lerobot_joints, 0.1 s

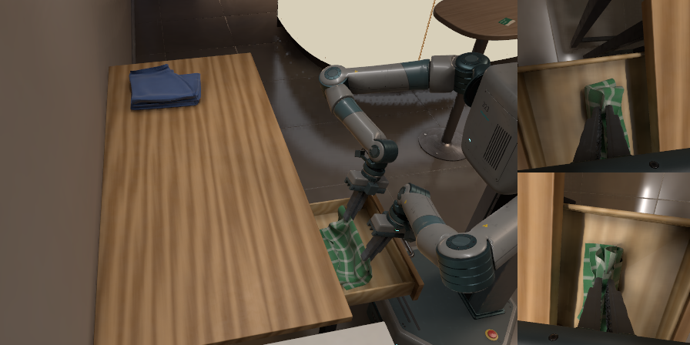R joints 76 30 -101 130 -131 83 14, 490 -58 807, 33 12 -94, -94 0 -33, 8. L joints 91 28 -120 132 50 -74 25, 491 107 805, 35 -2 -94, 94 1 35, 8. Torso joints 676. Base. Camera 1005 887 1972, -16 -71 -68, -98 21 0
{"right_j1.pos": 76.1, "right_j2.pos": 29.5, "right_j3.pos": -100.5, "right_j4.pos": 130.4, "right_j5.pos": -131.4, "right_j6.pos": 82.7, "right_j7.pos": 14.0, "right_grip.pos": 6, "left_j1.pos": 91.4, "left_j2.pos": 28.0, "left_j3.pos": -119.6, "left_j4.pos": 132.3, "left_j5.pos": 49.9, "left_j6.pos": -74.5, "left_j7.pos": 24.7, "left_grip.pos": 7, "t1.pos": 676.2, "forward.pos": 0.0, "left.pos": 0.0, "turn_left.pos": 0.0}

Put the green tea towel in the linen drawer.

{"right_j1.pos": 73.7, "right_j2.pos": 29.2, "right_j3.pos": -101.9, "right_j4.pos": 131.6, "right_j5.pos": -134.7, "right_j6.pos": 83.6, "right_j7.pos": 15.8, "right_grip.pos": 5, "left_j1.pos": 88.8, "left_j2.pos": 27.5, "left_j3.pos": -120.6, "left_j4.pos": 133.6, "left_j5.pos": 46.6, "left_j6.pos": -76.1, "left_j7.pos": 27.1, "left_grip.pos": 4, "t1.pos": 676.2, "forward.pos": -0.1, "left.pos": 0.0, "turn_left.pos": 0.0}
